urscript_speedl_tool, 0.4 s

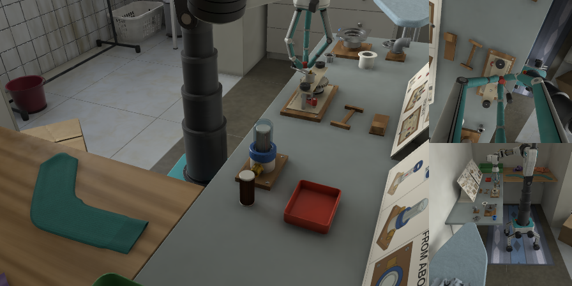R 217 424 977, 0 100 0, -79 0 62, 11, tips 0 -10 197, 12 7 199, -10 6 199. Base. Camera 1377, -3 56 83, 100 5 0

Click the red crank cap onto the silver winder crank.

speedl(in_tool([-0.025, -0.008, 0.008, 0.00, 0.00, 0.00]), a=5)
rq_move(233)
set_thumb([0.000, 0.000, 0.000])
set_index([0.000, 0.000, 0.000])
set_middle([0.000, 0.000, 0.000])
set_base([0.000, 0.000, 0.000])
